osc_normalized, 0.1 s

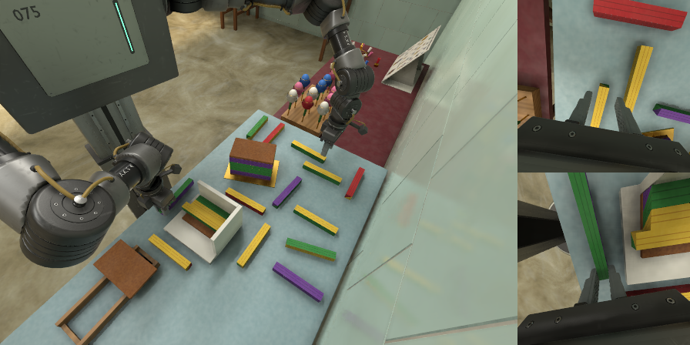R 243 -33 33, 0 0 -100, 96 29 0, 18. L 446 548 72, 0 0 -100, 17 -99 0, 42. Base. Camera 708 -108 741, -41 45 -79, 69 72 5

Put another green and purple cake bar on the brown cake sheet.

[0.001, 0.003, 0.143, 0.008, 0.000, -0.028, 0.72, 0.000, 0.000, 0.000, 0.000, 0.000, 0.000, 0.24, 0.000, 0.000, 0.000]
